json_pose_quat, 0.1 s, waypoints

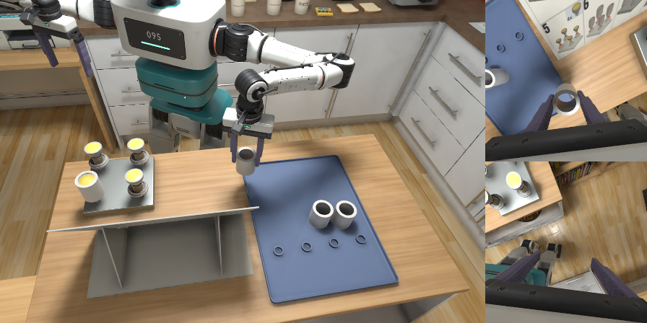R 259 -259 232, 0 0 -100, 0 -100 0, 128. L 329 378 134, 0 1 -100, 16 -99 -1, 58. Base. Camera 928 560 837, -63 -20 -75, -35 93 5
{"right": {"position": [0.259, -0.259, 0.232], "rotation": [0.000, 1.000, 0.000, 0.000], "gripper": 0.128}, "left": {"position": [0.329, 0.378, 0.134], "rotation": [0.003, -0.997, -0.081, 0.000], "gripper": 0.058}, "base": [0.000, 0.000, 0.000]}

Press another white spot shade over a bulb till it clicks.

{"right": {"position": [0.260, -0.260, 0.232], "rotation": [-0.001, 1.000, 0.000, 0.000]}, "left": {"position": [0.344, 0.327, 0.145], "gripper": 0.048}}
